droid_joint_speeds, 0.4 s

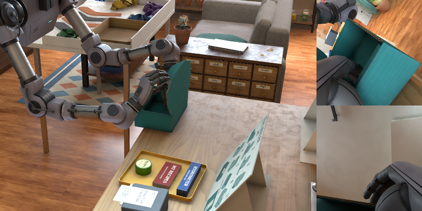R joints 20 3 78 138 -53 -118, 623 -55 1030, 71 70 5, -7 0 100, 27, tips 15 26 124, 22 69 125, 5 67 126, -13 72 122, -34 74 110. L joints 35 -9 77 29 -92 -93, 624 102 862, 38 -1 -93, 9 100 3, 72, tips 15 -3 124, 24 -90 126, 5 -91 125, -15 -91 122, -37 -91 108. Torso joints 440. Base. Camera 1059 -1665 1781, -24 85 -46, 96 29 2

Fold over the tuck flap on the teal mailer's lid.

[-0.02, -0.03, 0.05, -0.22, 0.23, 0.29, 0.74, 0.000, 0.000, 0.000, -0.001, -0.005, 0.000, 0.000, 0.006, -0.002, 0.002, -0.005, -0.003, 0.002, -0.008, 0.001, 0.00, 0.00, 0.00, 0.00, 0.00, 0.00, 0.23, 0.000, 0.000, 0.000, 0.000, 0.000, 0.000, 0.000, 0.000, 0.000, 0.000, 0.000, 0.000, 0.000, 0.000, 0.000, 0.000, 0.000, 0.000, 0.000]
